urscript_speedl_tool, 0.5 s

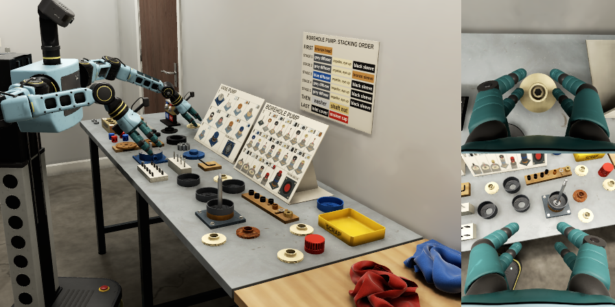R -246 467 1568, 61 77 19, 29 0 -96, 56, tips 19 -36 131, 19 36 131, -19 36 131, -19 -36 131. L -180 645 2596, 58 76 28, 44 0 -90, 35, tips 19 25 131, 19 -25 131, -19 -33 132, -19 33 132. Base. Camera 708, 0 30 95, 100 0 0

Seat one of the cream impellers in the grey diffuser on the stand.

speedl(in_tool([-0.001, 0.001, 0.000, 0.00, 0.00, 0.00]), a=5) # right
rq_move(125) # right
set_thumb([0.000, 0.000, 0.000]) # right
set_index([0.000, 0.000, 0.000]) # right
set_middle([0.000, 0.000, 0.000]) # right
set_ring([0.000, 0.000, 0.000]) # right
speedl(in_tool([0.010, 0.166, -0.154, -0.22, 0.00, 0.26]), a=5) # left
rq_move(175) # left
set_thumb([0.000, 0.000, 0.000]) # left
set_index([0.000, 0.000, 0.000]) # left
set_middle([0.000, 0.012, -0.005]) # left
set_ring([0.000, -0.012, -0.005]) # left
set_base([0.000, 0.000, 0.000])
